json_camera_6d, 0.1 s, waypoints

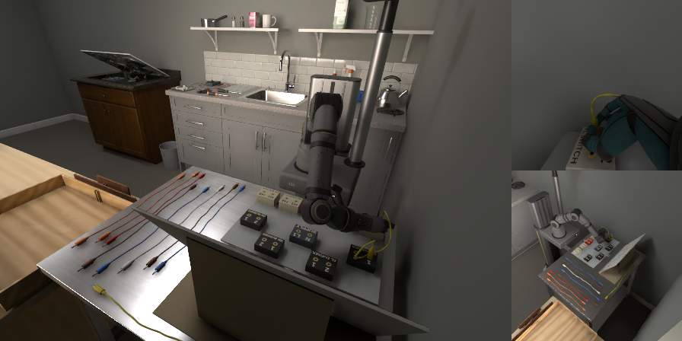R 354 153 719, 63 23 74, 73 15 -67, 0, tips 20 31 90, 16 48 92, 5 38 53. Base. Camera 621, 1 -87 -49
{"arm": {"position": [0.354, 0.153, 0.719], "rotation": [0.261, -0.963, 0.072, 0.729, 0.148, -0.668], "gripper": 0.000, "thumb": [0.020, 0.031, 0.090], "index": [0.016, 0.048, 0.092], "middle": [0.005, 0.038, 0.053]}, "base": [0.000, 0.000, 0.000]}

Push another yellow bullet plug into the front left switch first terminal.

{"arm": {"position": [0.354, 0.153, 0.720], "rotation": [0.263, -0.962, 0.068, 0.728, 0.152, -0.668], "gripper": 0.000, "thumb": [0.015, 0.028, 0.089], "index": [0.015, 0.051, 0.090], "middle": [0.005, 0.037, 0.060]}, "base": [0.000, 0.000, -0.001]}
